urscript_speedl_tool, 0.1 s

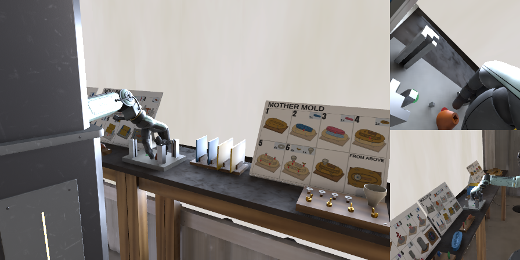R -147 357 1075, 20 96 -16, 72 -3 70, 28, tips 19 24 149, 20 89 150, 8 53 90, -13 48 80. Base. Camera 402, 0 23 97, 100 -1 0

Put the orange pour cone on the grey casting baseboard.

speedl(in_tool([0.005, 0.001, 0.023, 0.00, 0.00, 0.00]), a=5)
rq_move(193)
set_thumb([0.000, 0.000, 0.000])
set_index([0.000, 0.000, 0.000])
set_middle([0.000, 0.000, 0.000])
set_ring([0.000, 0.000, 0.000])
set_base([0.000, 0.000, 0.00])
